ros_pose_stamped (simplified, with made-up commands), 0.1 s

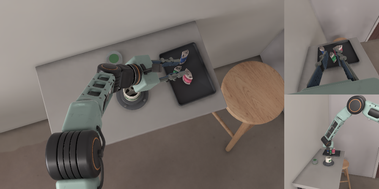R 699 43 89, 54 -58 -61, -73 -68 0, 31. Camera 319 16 1226, 22 9 -97, 35 -94 0
pose: {position: {x: 0.6988, y: 0.0430, z: 0.0894}, orientation: {x: 0.823, y: -0.359, z: 0.403, w: 0.176}}
gripper: {position: 0.0305}

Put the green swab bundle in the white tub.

pose: {position: {x: 0.6988, y: 0.0431, z: 0.0894}, orientation: {x: 0.823, y: -0.359, z: 0.403, w: 0.176}}
gripper: {position: 0.0155}
